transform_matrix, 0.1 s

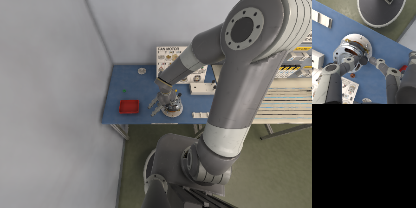R 399 176 136, 8 -11 -99, -56 82 -14, 29, tips 0 -27 176, 30 122 159, 0 25 178, -30 121 160. Base. Camera 3 170 873, 46 10 -88, 21 -98 0
matrix: -0.823 -0.562 0.081 0.399 -0.568 0.816 -0.110 0.176 -0.005 -0.137 -0.991 0.136; gripper: 0.029; thumb: 0.000 -0.027 0.176; index: 0.030 0.122 0.159; middle: 0.000 0.025 0.178; ring: -0.030 0.121 0.160
base: 0.000 0.000 0.000

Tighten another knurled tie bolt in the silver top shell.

matrix: -0.828 -0.555 0.080 0.398 -0.561 0.820 -0.111 0.176 -0.005 -0.137 -0.991 0.136; gripper: 0.019; thumb: 0.000 -0.023 0.176; index: 0.030 0.125 0.157; middle: 0.000 0.020 0.178; ring: -0.030 0.125 0.157
